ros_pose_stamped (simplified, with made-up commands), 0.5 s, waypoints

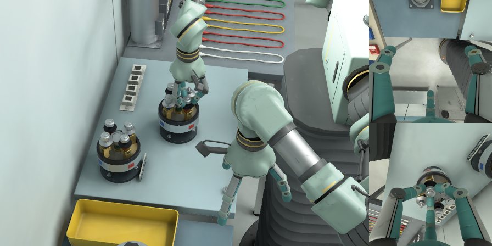R 464 -53 154, 0 0 -100, 99 -14 0, 21, tips 0 -19 147, 16 9 147, -16 9 147. L 329 412 329, 0 0 -100, 45 -89 0, 142, tips 0 82 147, 71 -41 147, -71 -41 147. Base. Camera 429 1178 1266, 2 -71 -70, -100 -5 2
right_pose: {position: {x: 0.4638, y: -0.0528, z: 0.1537}, orientation: {x: 0.754, y: 0.656, z: -0.002, w: 0.001}}
right_gripper: {position: 0.0212}
right_thumb: {thumb_x: 0.0000, thumb_y: -0.0189, thumb_z: 0.1465}
right_index: {index_x: 0.0161, index_y: 0.0091, index_z: 0.1473}
right_middle: {middle_x: -0.0158, middle_y: 0.0093, middle_z: 0.1470}
left_pose: {position: {x: 0.3288, y: 0.4121, z: 0.3289}, orientation: {x: -0.973, y: -0.229, z: 0.001, w: 0.001}}
left_gripper: {position: 0.1421}
left_thumb: {thumb_x: 0.0000, thumb_y: 0.0820, thumb_z: 0.1466}
left_index: {index_x: 0.0711, index_y: -0.0411, index_z: 0.1465}
left_middle: {middle_x: -0.0711, middle_y: -0.0410, middle_z: 0.1465}
base: {forward: 0.0000, left: 0.0000, turn_left: 0.000}

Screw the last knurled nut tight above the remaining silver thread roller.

right_pose: {position: {x: 0.4636, y: -0.0518, z: 0.1533}, orientation: {x: 0.956, y: 0.294, z: -0.003, w: 0.000}}
right_gripper: {position: 0.0022}
right_thumb: {thumb_x: 0.0000, thumb_y: 0.0042, thumb_z: 0.1333}
right_index: {index_x: -0.0140, index_y: -0.0072, index_z: 0.1258}
right_middle: {middle_x: 0.0126, middle_y: -0.0073, middle_z: 0.1257}
left_pose: {position: {x: 0.3288, y: 0.4122, z: 0.3290}, orientation: {x: -0.973, y: -0.230, z: 0.001, w: 0.002}}
